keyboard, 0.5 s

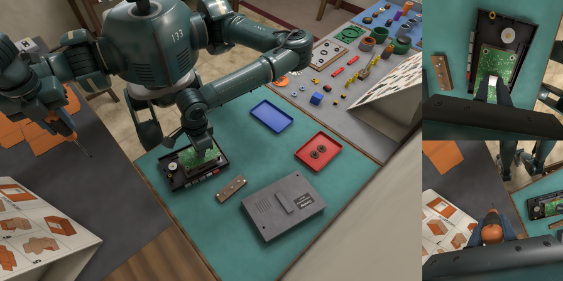R -381 426 343, -1 100 3, 91 0 41, 32. L -68 612 377, 0 100 0, -46 0 89, 17. Base. Camera 676, -4 83 56, 100 5 0

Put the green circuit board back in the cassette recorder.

R> x31 L> f5 x17
